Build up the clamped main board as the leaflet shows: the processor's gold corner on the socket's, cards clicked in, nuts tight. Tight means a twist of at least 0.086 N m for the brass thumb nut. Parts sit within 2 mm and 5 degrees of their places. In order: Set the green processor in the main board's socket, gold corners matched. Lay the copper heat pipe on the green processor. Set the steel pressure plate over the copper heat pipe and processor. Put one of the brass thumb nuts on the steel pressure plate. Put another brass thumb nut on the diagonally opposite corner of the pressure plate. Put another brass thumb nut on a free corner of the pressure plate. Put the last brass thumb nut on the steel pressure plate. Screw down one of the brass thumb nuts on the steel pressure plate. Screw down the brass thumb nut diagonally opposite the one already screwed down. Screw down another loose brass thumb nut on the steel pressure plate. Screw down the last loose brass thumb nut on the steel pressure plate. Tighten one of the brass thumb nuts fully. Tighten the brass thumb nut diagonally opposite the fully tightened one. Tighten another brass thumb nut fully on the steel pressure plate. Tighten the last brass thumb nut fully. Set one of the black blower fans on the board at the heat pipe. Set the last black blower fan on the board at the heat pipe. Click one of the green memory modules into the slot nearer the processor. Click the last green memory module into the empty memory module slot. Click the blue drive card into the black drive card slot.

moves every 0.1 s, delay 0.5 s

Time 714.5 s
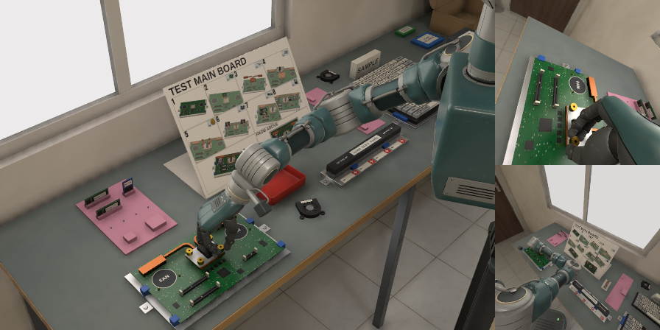C538 R481734475507600503404508471009t516533624i523555625m506558624r490541558l478541552e554692546

R502501498500450500500i500503500r500500502l500500501
R502503498500450500500i500503500
R502504498500450499500
R502504498500452499500t499500500m500501501r500500502l501498503
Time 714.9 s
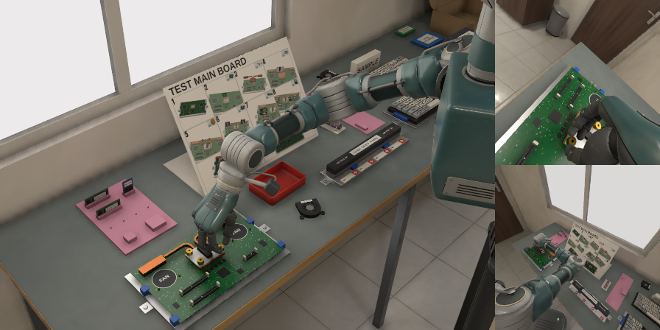C538 R481732475504600508438509422012t516532624i523557625m506560624r490540558l478541553e551685550

R501502499499467500500i500501501m500502501r500500504l501499504
R501501499499485500500l501499504
R501500500i500501500l500500502
Rr500500501
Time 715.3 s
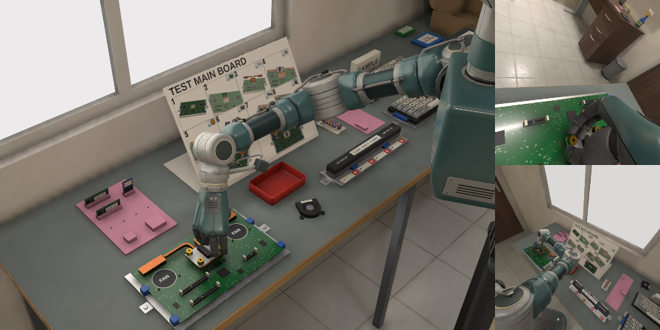C538 R481733475498599511504511401014t516531624i523560625m506560624r490540560l478541553e544680545

Rt500502500i500498500m501499500r500500503l500500502
R501500499501503500500t500505500i500496500m501495500
R501500499501506500500t500505500
R501500499500513501500t501500500i500496500m500495500
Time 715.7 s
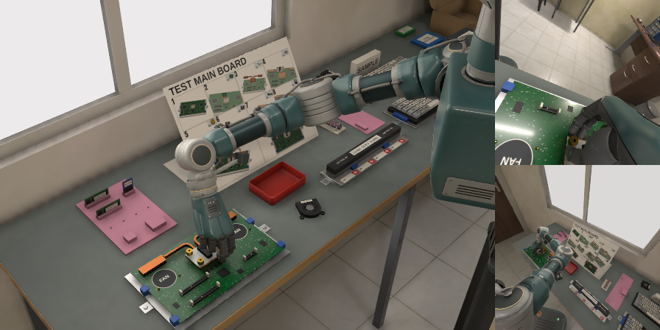C538 R481734475496600509542510410016t515531624i523562626m506562625r490540563l479539558e538677536

R500500500500522501500t501505499i500499500m499499499r500500499l500500499
R500500500501535501500t501510497i500498499m499496497r500500497l500500498
R499500500501546500500t502516495i499496498m499493496l501500497e518508526
R498500500500551501500m499490495r500500497
